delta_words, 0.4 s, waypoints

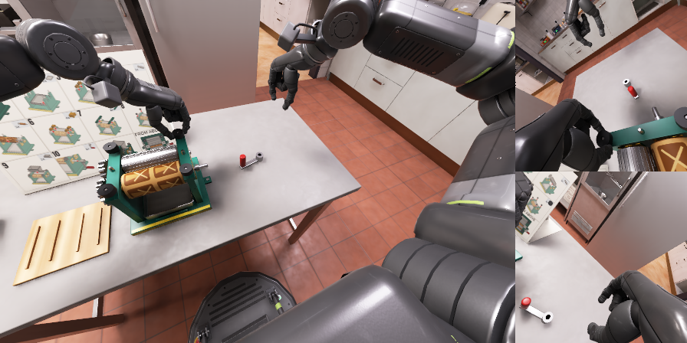R 75 252 428, 0 100 -1, -55 1 84, 21, tips 15 22 124, 15 72 125, 6 44 74, -10 40 66, -21 39 59. L -189 307 343, 0 100 0, -75 0 -66, 9, tips 17 -32 123, 15 -65 125, 6 -45 63, -10 -43 56, -22 -42 51. Base. Camera 1263, 5 80 60, 100 -6 0

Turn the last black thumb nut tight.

R right 0 close 1t500500501i500500500m500500500r500500500l500500500 L up 2 away 1 cw 10 close 9t500457476i510550468m500500500r500500500l500500500 B500500500
